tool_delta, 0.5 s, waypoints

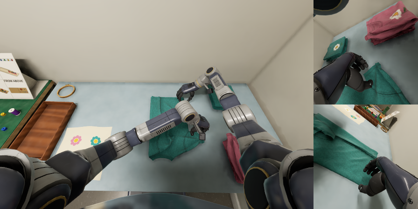R 187 629 476, -6 99 -10, -100 -6 4, 41, tips 15 19 124, 21 75 125, 4 74 125, -13 75 122, -28 77 109. L 219 601 233, -3 99 -12, -95 -7 -30, 41, tips 15 -19 124, 21 -75 125, 4 -75 125, -13 -75 122, -28 -77 109. Base. Head 0 55. Camera 679, 0 82 57, 100 0 0

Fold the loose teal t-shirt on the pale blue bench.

R499500506500500500501t500500500i500500500m500500500r500500500l500500499 L506470525500500500501t500500500i500499500m500500500r500500500l500500500 B500500500
